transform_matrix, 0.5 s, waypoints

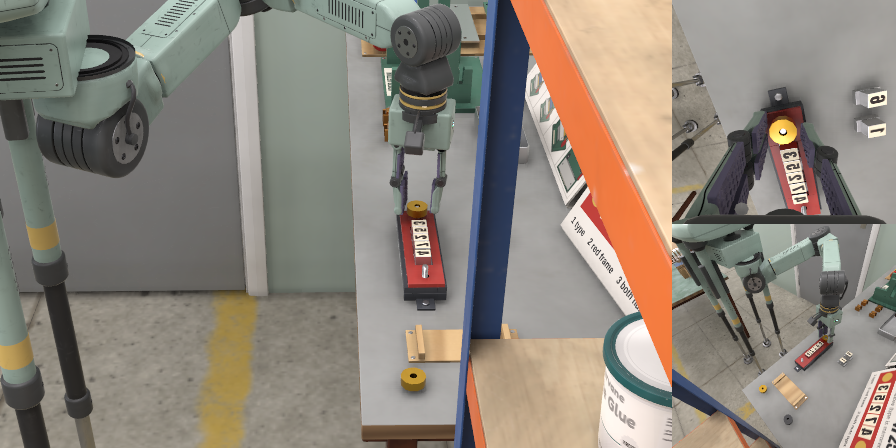R 662 -1 840, 0 0 -100, 95 -31 0, 36. Camera 421 -1228 1601, 8 84 -54, 99 -10 -1
matrix: 0.312 0.950 -0.002 0.662 0.950 -0.312 0.003 -0.001 0.003 -0.003 -1.000 0.840; gripper: 0.036

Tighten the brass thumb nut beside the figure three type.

matrix: -0.759 0.651 0.002 0.662 0.651 0.759 0.002 -0.001 0.000 0.003 -1.000 0.841
